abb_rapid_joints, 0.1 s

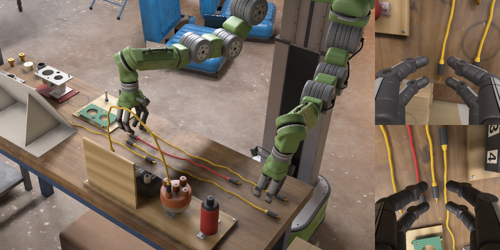R joints 12 46 47 15 54 -129 43, 686 -293 88, 10 11 -99, 99 -12 9, 26, tips 19 -21 146, 18 21 147, -18 21 146, -18 -22 147. L joints 8 49 37 25 59 -135 48, 696 252 91, 9 -13 -99, -99 -7 -8, 26, tips 18 21 147, 18 -21 147, -18 -21 147, -18 21 146. Torso joints 588. Base. Camera 1765 708 1192, -65 -46 -60, -59 81 1
T_ROB_R: MoveAbsJ [12.2,46.0,46.5,15.2,54.4,-129.3,42.7], vmax, fine, tool0;
T_ROB_R: g_MoveTo 26.0;
T_ROB_R: Set_thumb [18.6,-21.2,146.3];
T_ROB_R: Set_index [18.4,20.7,147.0];
T_ROB_R: Set_middle [-18.4,20.8,146.4];
T_ROB_R: Set_ring [-18.4,-21.5,146.6];
T_ROB_L: MoveAbsJ [8.5,49.0,36.9,24.7,58.7,-134.7,48.0], vmax, fine, tool0;
T_ROB_L: g_MoveTo 25.9;
T_ROB_L: Set_thumb [18.4,21.1,146.5];
T_ROB_L: Set_index [18.4,-20.8,146.5];
T_ROB_L: Set_middle [-18.4,-20.9,146.8];
T_ROB_L: Set_ring [-18.4,21.1,146.5];
Set_torso [588.5];
Set_base [0.0,0.0,0.0];

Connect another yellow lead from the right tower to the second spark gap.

T_ROB_R: MoveAbsJ [9.7,53.0,36.6,13.7,48.0,-129.4,39.1], vmax, fine, tool0;
T_ROB_R: g_MoveTo 26.3;
T_ROB_R: Set_thumb [18.6,-21.7,146.7];
T_ROB_R: Set_index [18.4,20.7,147.1];
T_ROB_R: Set_middle [-18.4,20.9,146.4];
T_ROB_L: MoveAbsJ [6.7,53.9,29.6,23.0,51.6,-134.3,43.3], vmax, fine, tool0;
T_ROB_L: g_MoveTo 26.1;
T_ROB_L: Set_thumb [18.4,21.6,146.6];
T_ROB_L: Set_index [18.4,-21.6,146.8];
T_ROB_L: Set_middle [-18.4,-21.1,146.8];
T_ROB_L: Set_ring [-18.4,21.7,146.9];
Set_torso [586.9];
